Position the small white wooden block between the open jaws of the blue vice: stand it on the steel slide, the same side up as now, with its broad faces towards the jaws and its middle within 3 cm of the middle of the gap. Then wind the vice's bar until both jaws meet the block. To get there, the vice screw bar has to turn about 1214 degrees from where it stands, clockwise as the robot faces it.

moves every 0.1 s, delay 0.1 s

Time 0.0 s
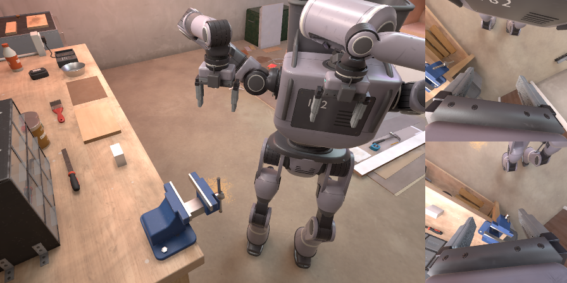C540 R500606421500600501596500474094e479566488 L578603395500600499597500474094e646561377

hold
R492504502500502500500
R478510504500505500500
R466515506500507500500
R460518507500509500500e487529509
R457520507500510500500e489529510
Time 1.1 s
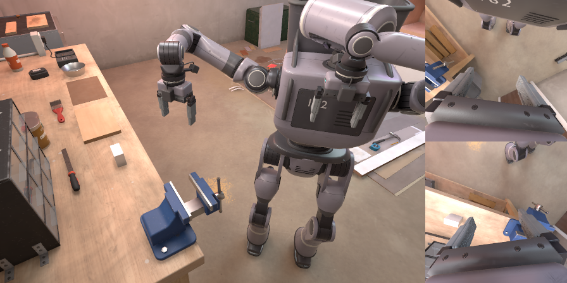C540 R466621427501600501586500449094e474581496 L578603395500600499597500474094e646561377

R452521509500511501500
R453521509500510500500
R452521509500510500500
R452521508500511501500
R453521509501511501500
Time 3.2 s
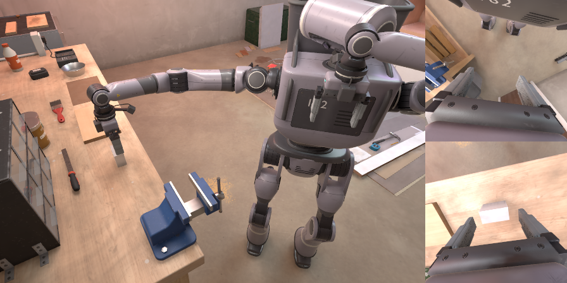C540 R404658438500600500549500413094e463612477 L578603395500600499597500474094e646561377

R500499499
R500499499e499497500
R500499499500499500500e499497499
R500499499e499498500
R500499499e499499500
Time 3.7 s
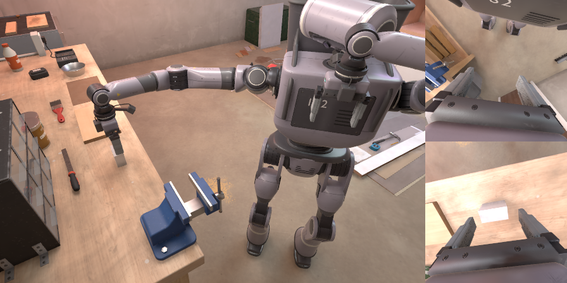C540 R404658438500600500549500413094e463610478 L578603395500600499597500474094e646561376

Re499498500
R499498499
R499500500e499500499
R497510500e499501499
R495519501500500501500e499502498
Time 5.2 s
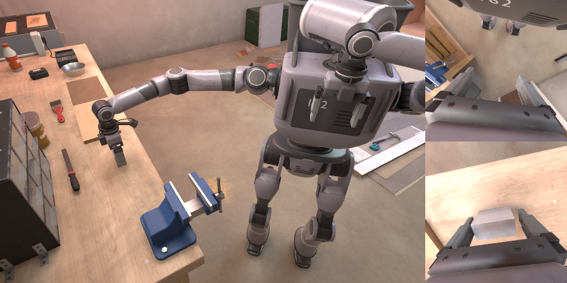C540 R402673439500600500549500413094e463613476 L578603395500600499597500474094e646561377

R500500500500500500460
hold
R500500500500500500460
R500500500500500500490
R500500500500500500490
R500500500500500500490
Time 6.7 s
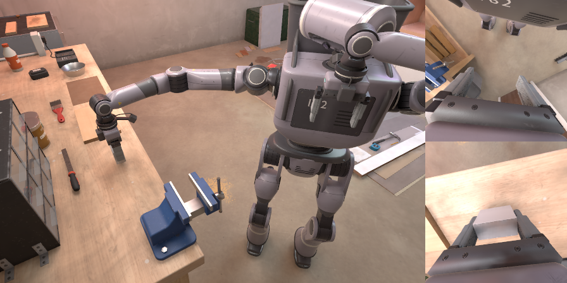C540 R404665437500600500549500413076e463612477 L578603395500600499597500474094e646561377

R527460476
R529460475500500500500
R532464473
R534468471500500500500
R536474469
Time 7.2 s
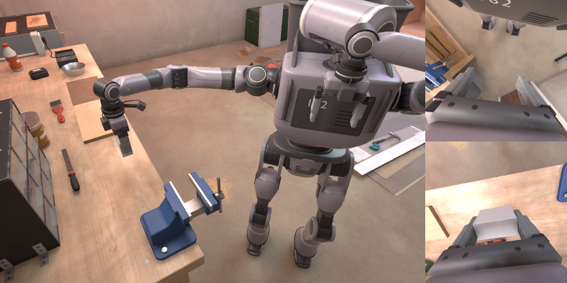C540 R421644423500600500550500413076e463610476 L578603395500600499597500474094e646561377

R538479467
R540485466500500500500
R541489465e499504479
R542492465499500500500e499497480
R542495465499499500500e500497478
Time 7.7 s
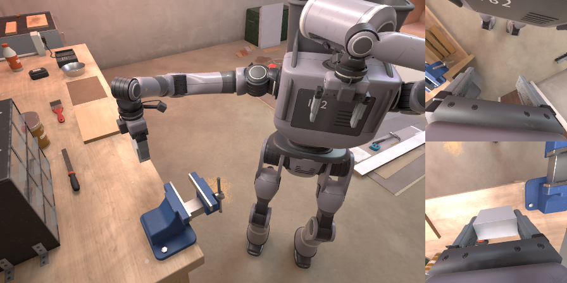C540 R440637407500600501550501413076e462613468 L578603395500600499597500474094e646561377

R542499464e501499474
R542501464e502499471
R542501464e504499469
R542501465499500500500e505496470
R540501466e506492471
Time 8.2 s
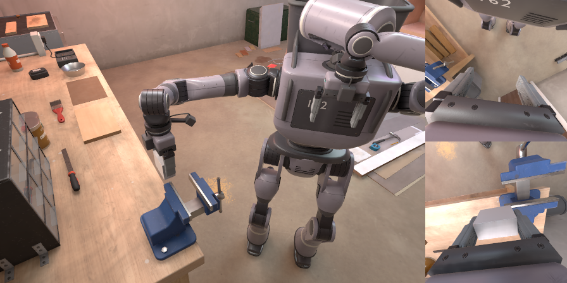C540 R464637386500600500550500413076e464611450 L578603395500600499597500474094e646561377

R538501469500499501500e507488472 Le500500500
R534501472e508486475 Le501500500
R528501477e508487479
R515501487e504493490
R505500496e501498498
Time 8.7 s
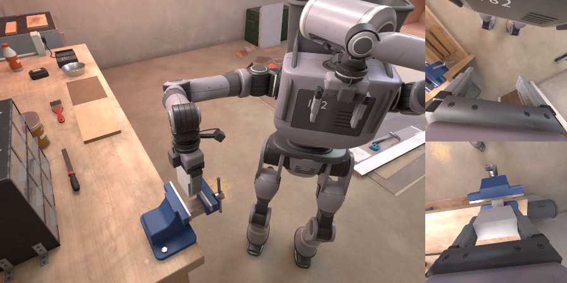C540 R480638373500600501551501414076e467605438 L578603395500600499597500474094e646561377

Re500499500
hold
hold
R498508500500501500500
R497518501499502500500
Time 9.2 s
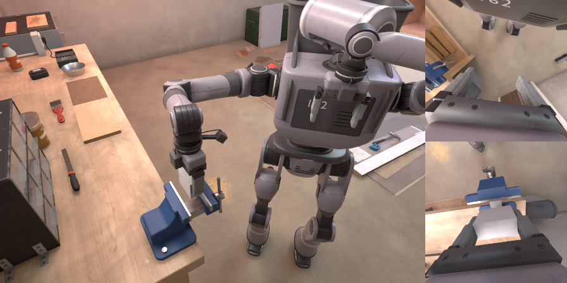C540 R480638373500600501551500414076e467605438 L578603395500600499597500474094e646561377

R497527501
R499529500500501500500
R500530500
R500528500
R500524500
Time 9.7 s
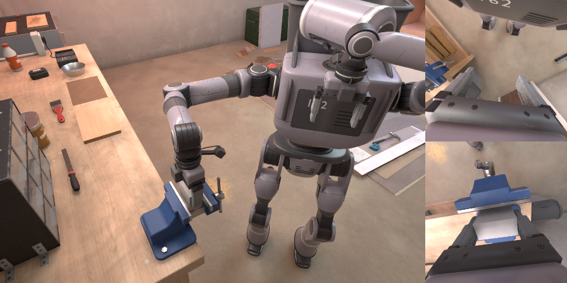C540 R479654373500600500548500412076e466611441 L578603395500600499597500474094e646561377

R500519500
R500512500
R500506500
R500502500
hold
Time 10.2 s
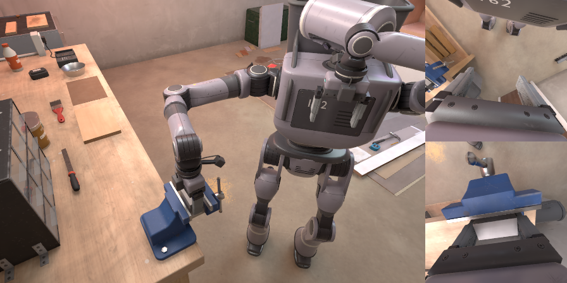C540 R479659373500600500548500412076e466613442 L578603395500600499597500474094e646561377

hold
R500501500500500500518
hold
hold
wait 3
R500493500
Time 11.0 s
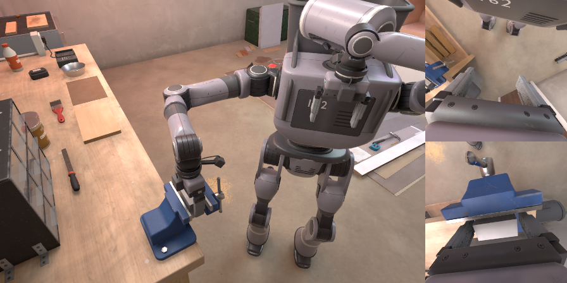C540 R479660373500600500548500412094e466613442 L578603395500600499597500474094e646561377

R500479500
R500465500
R500457500
R500453500
R500452500e503477494
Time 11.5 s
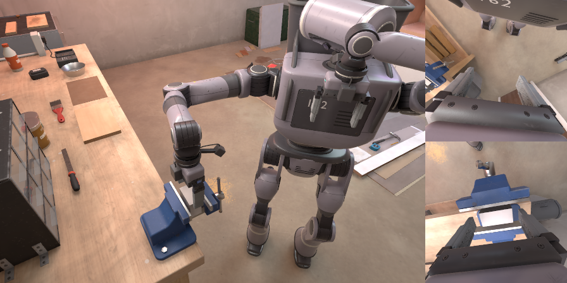C540 R479645373500600500549500413094e467607440 L578603395500600499597500474094e646561377

R500463501e503475495
R500482500e502486497
hold
R500500500
hold
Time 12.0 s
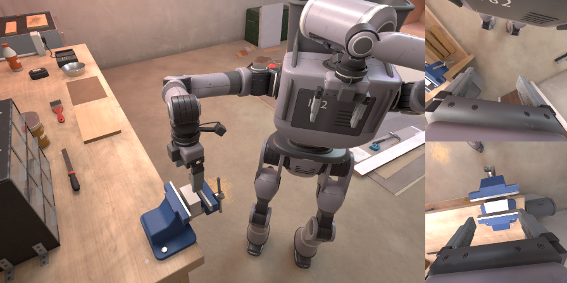C540 R479632373500600500549500413094e468601438 L578603395500600499597500474094e646561377

R508501501500500500460
R523503500500500500460e501495499
R537504500499500502460e503492495
R545503500497500505460
R549506500495500507460
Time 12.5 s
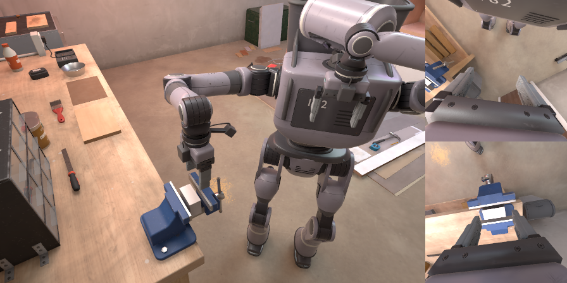C540 R487633373499600500548500413053e468599438 L578603395500600499597500474094e646561377

R549509500494499508460
R547516500494499509460
R544525499494499509486
R536534499495500508500
R525541499495500508500
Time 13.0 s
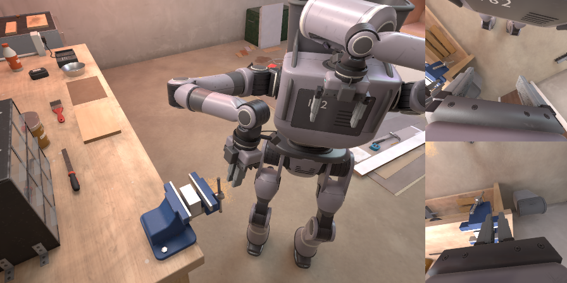C540 R512640373484598490549500413013e473599428 L578603395500600499597500474094e646561377

R515543499495499507500
R507541499495499507500
R502530499496499505500
R500514499
hold
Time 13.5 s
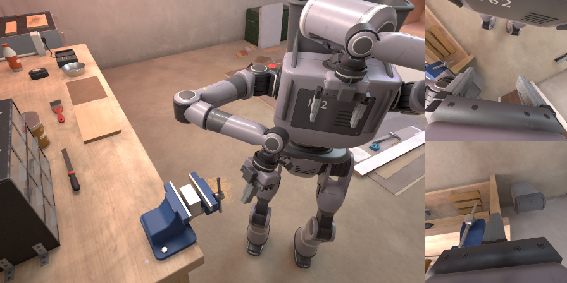C540 R520661372470594483550500413000e477608421 L578603395500600499597500474094e646561377

hold
hold
hold
R493515499
R486526496e495508507
R477513492
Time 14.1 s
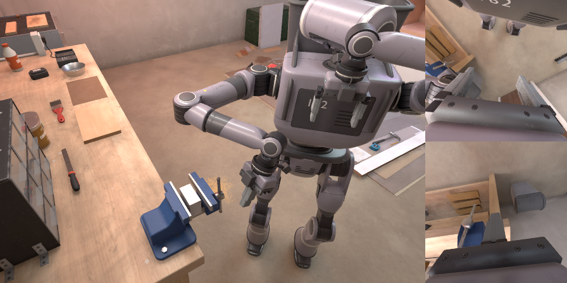C540 R517667372470594483550500413000e476610423 L578603395500600499597500474094e646561377

R473489490500500500500
R476473509
R481470532
R478477545
R474489548
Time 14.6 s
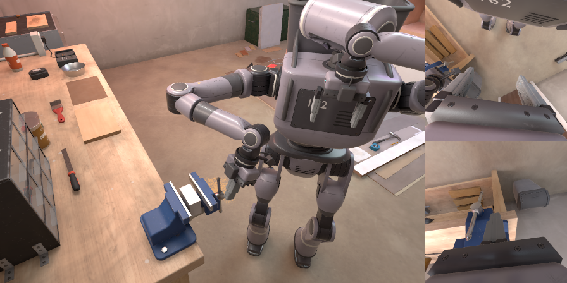C540 R505657380471594482550499413000e468605437 L578603395500600499597500474094e646561377

R473508547
R474524544
R480542533
R489553516
R498555500
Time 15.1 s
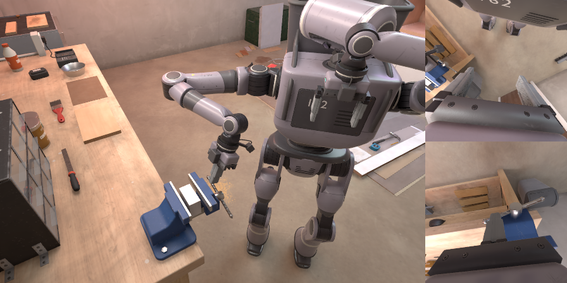C540 R495667397471594481550498414000e462609458 L578603396500600499597500474094e646561377

R507550493e504513477
R524527498
R539497502
R538474492
R526468475
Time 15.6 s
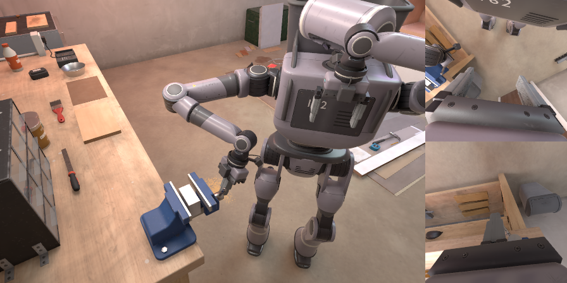C540 R507677395470594483550500413000e466614444 L578603395500600499597500474094e646561377

R519475460
R518485454
R515492456
R508494461
R491489470
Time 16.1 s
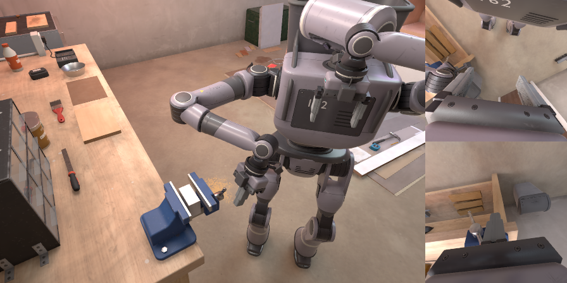C540 R515669376470594483550500413000e473611427 L578603395500600499597500474094e646561377

R477481482
R475473508
R480471532
R478478545
R473489548
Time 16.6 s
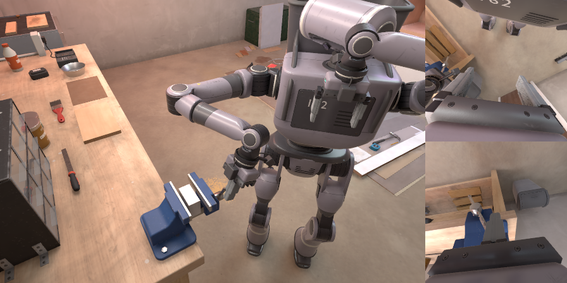C540 R505657379471594482550499414000e468606437 L578603395500600499597500474094e646561377

R470508549
R473525545
R480542532
R489552516e499512514
R498556500e502513491
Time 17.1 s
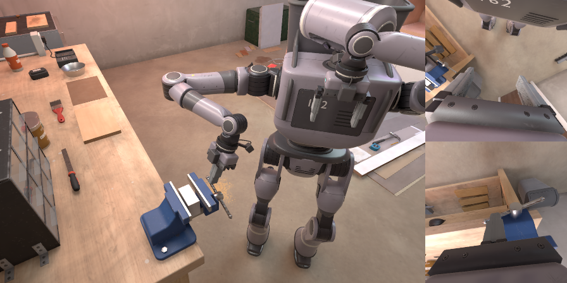C540 R494670397470594481550498413000e462610459 L578603396500600499597500474094e646561377

R507550492e504514477
R524528498
R539498503
R538475492
R526468474
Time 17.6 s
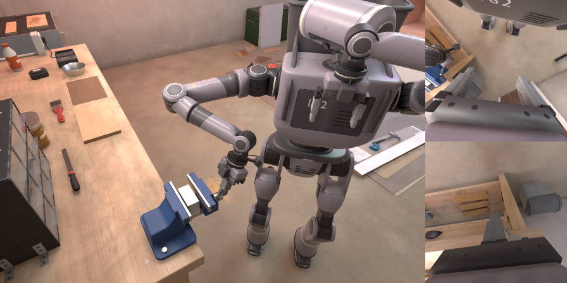C540 R507677395470594483550500413000e466614444 L578603395500600499597500474094e646561377

R519474460
R518484458
R512493472
R505498489
R500500499
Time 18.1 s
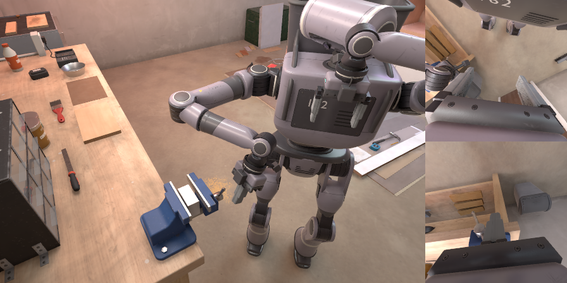C540 R514670379470594483550500413000e472612429 L578603395500600499597500474094e646561377

hold
R500500498
R503499484
R503497471
R491489471
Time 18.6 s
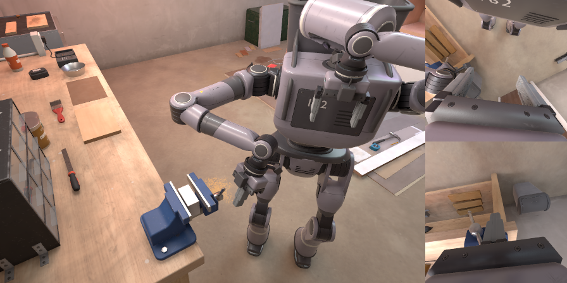C540 R514669373470594483550500413000e474612425 L578603395500600499597500474094e646561377

R478481482
R475473508
R479471532e482484534
R478478545
R474490548
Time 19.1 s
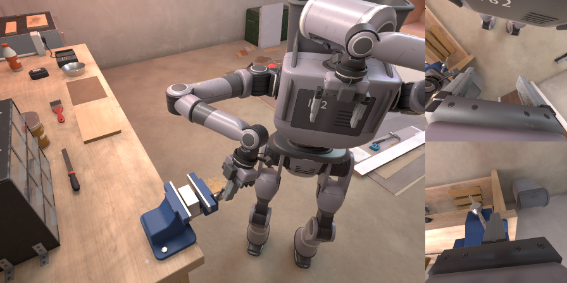C540 R505658377471594482550499414000e470607433 L578603395500600499597500474094e646561377

R471508549
R473525545
R481542532
R489552516
R499556500
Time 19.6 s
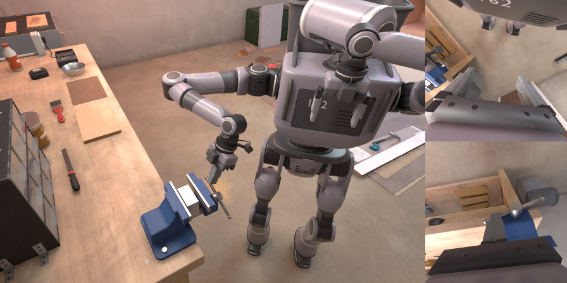C540 R494667396470594481550498414000e462609458 L578603395500600499597500474094e646561377

R507550493
R524528499
R539499503e507502466
R538475492
R526468475
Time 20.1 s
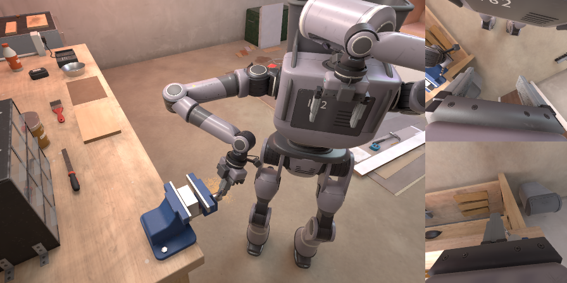C540 R506677395470594482550500413000e465614444 L578603395500600499597500474094e646561377

R519474460
R518484455
R515492456
R508495460
R492489469
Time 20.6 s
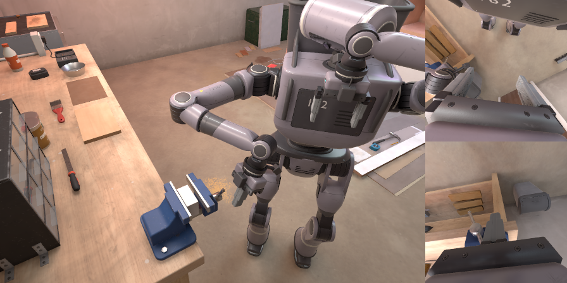C540 R514669375470594483550500413000e473612428 L578603395500600499597500474094e646561377

R477481482
R475473508
R479471532
R478478545
R473490549
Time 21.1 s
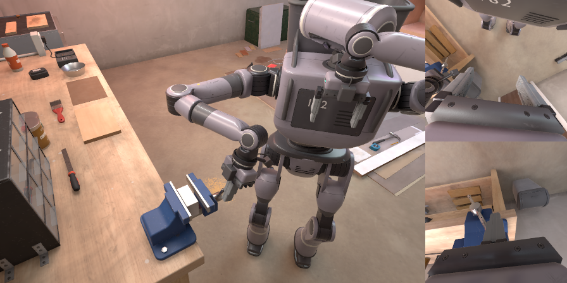C540 R503657379471594482550499414000e468607438 L578603395500600499597500474094e646561377

R471508550
R473525545
R481542532
R489553516
R499557501
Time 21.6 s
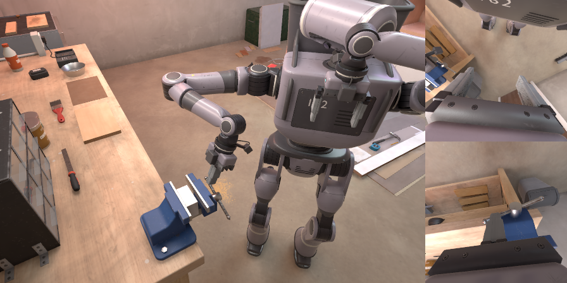C540 R493670396470594481550498414000e462611459 L578603395500600499597500474094e646561377

R507551493e504514478
R524528499e504509473
R539498503e507503467
R538475492
R525469478
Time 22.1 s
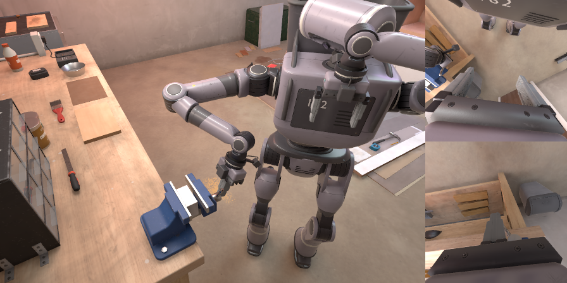C540 R504679395470594483550500413000e464615449 L578603395500600499597500474094e646561377

R511478480
hold
hold
hold
hold
hold
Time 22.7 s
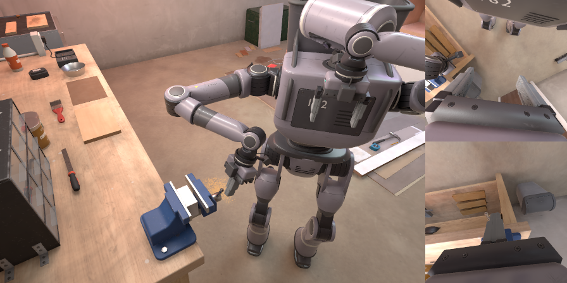C540 R508672389470594483550500413000e467612439 L578603395500600499597500474094e646561377

R509496480
R516492461
R516493454
R507495460
R491488470
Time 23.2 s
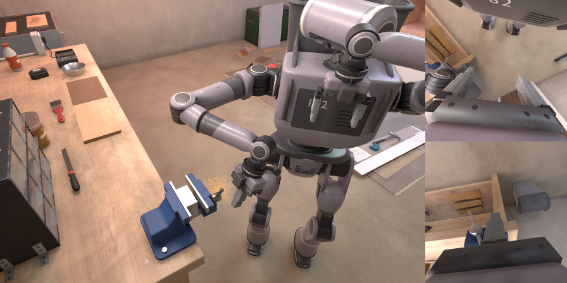C540 R513669372470594483550500413000e474612425 L578603395500600499597500474094e646561377

R477480483
R475473508
R479471532
R479478545
R474490548
